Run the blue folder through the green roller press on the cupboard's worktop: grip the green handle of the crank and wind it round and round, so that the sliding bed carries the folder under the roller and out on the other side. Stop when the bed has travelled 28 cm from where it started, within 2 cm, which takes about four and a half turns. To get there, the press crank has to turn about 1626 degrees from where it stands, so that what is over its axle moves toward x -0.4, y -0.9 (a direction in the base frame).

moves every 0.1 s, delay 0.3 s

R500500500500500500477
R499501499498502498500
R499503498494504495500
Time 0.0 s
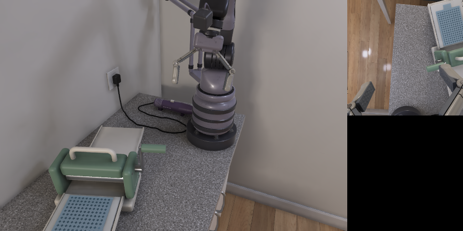C533 R515551361486594469401488507092

R498505497490506492500
R497506496488508491500
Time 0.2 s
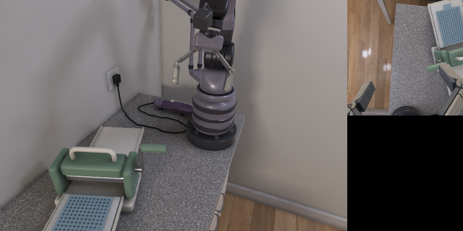C533 R515551361486594469401488508089

R496507496487509492500
R495507496487511493500
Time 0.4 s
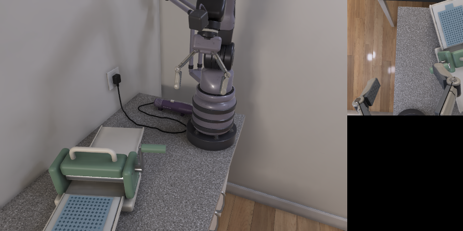C533 R515552360489593466401492511079

R494507496487512494500
R493507496487513495500
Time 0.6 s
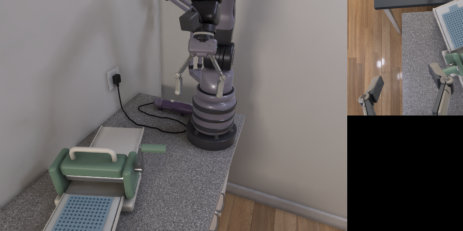C533 R514553359493590456402502518069

R492508496488514497500
R491509496489515499500
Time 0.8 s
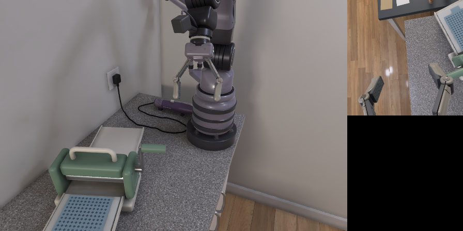C533 R514554358494586450403507524069

R490510497491516501500
R489510499494517503500
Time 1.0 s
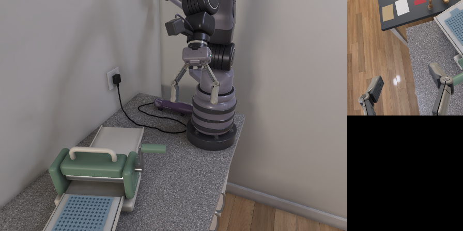C533 R512556357491580441407515534069

R489510499495517504500
R488510499497517505500
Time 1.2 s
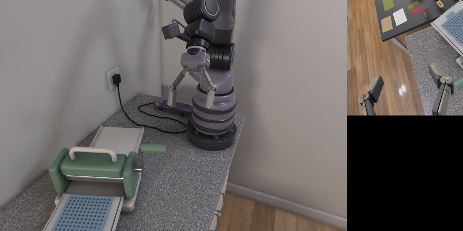C533 R510558356487577437411518541069

R488511501500517506500
R488511502503518507500
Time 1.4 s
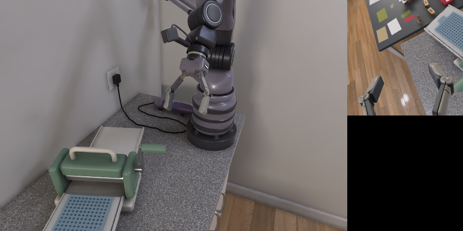C533 R507560356475572436418519553069

R489511502505517507500
R489511503506517506500
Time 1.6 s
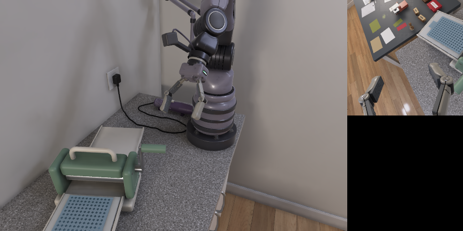C533 R504563356464570438424516563069

R490511504506517506500
R492510504507516506500
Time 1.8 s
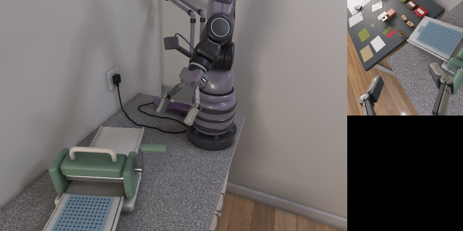C533 R502565356452569446433511573069

R493510504508516505500
R493509503509516504500
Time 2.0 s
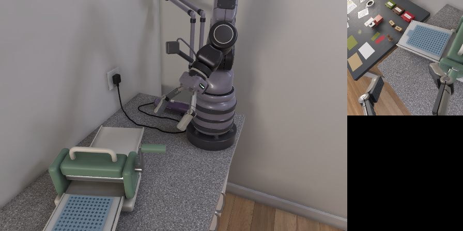C533 R500568357443569456442504581069

R493509504509516503500
R494509504509516502500
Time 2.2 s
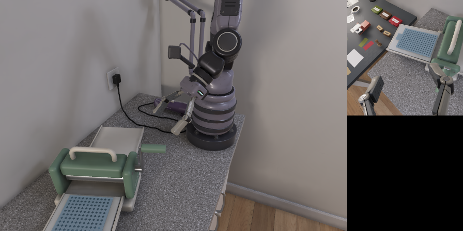C533 R498570358435569467452497588069

R495509504509516500500
R495508504508516499500
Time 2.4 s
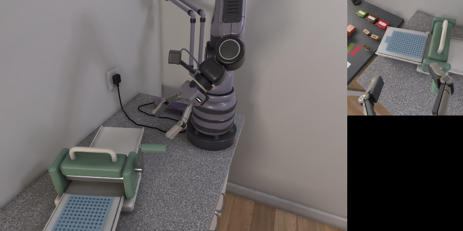C533 R496572359430569480463490592069

R496508505508517499500
R497508505509517498500
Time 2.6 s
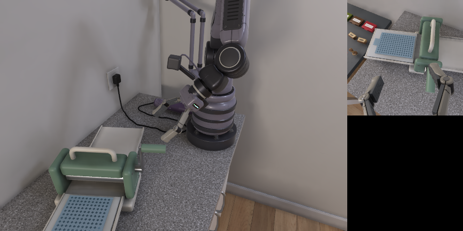C533 R495574360428569493475483595069

R497507504508515497500
R498505503505512497500
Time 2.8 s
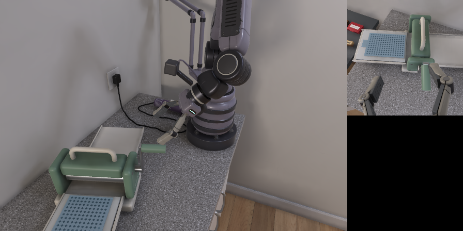C533 R494575361428570506486478597069

R499503502503507498500
hold
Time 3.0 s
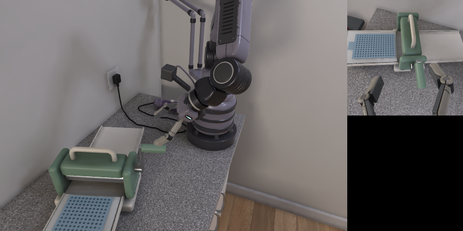C533 R494577362431570519498471596069

hold
R500502501500500500475
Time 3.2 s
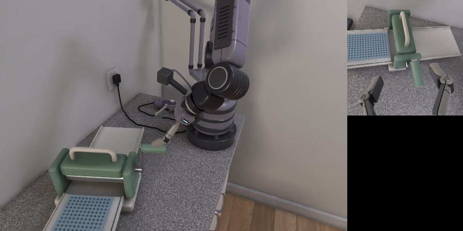C533 R493578362434571526504469595069

R498512507
R496522513
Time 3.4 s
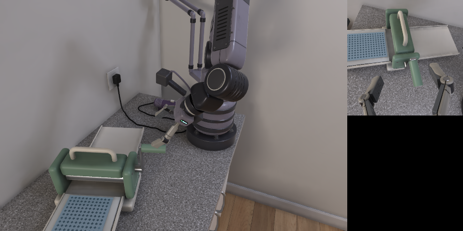C533 R493578363435571528506468594069

R496528516
R496531516
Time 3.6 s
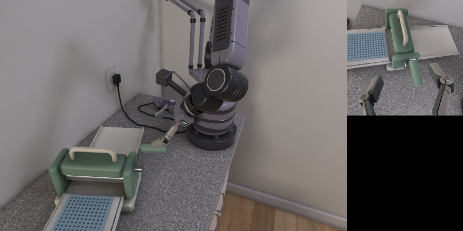C533 R493579363435571528506468594069

R496532516
R496531514
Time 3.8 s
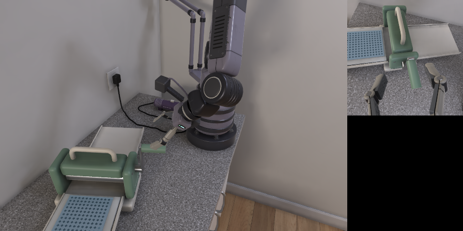C533 R492585366435571528506468594054

R496525510
R497517507
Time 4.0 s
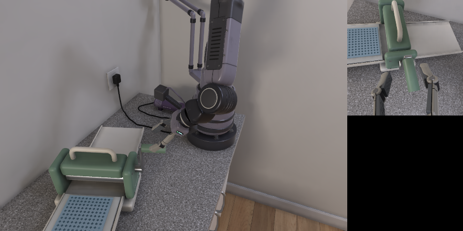C533 R491592370435571528506468594044

R499509504
hold
